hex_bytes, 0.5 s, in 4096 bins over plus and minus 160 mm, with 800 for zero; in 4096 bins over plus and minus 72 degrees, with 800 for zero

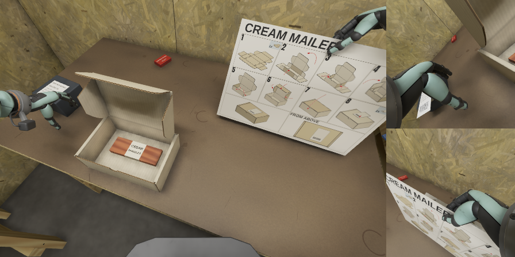R 314 237 383, -57 82 -7, 26 26 93, 0, tips 13 32 104, 19 42 104, 4 42 105. L -386 430 347, 3 100 9, -26 10 -96, 70, tips 13 2 105, 18 -80 106, 3 -80 106. Base. Head 0 45. Camera 1309, 0 82 57, 100 0 0

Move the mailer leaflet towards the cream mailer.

B9181F97F7FE809800FFF8008008008008008008008008007FE7FA805800800800221800800800800800800800800800800800800800800
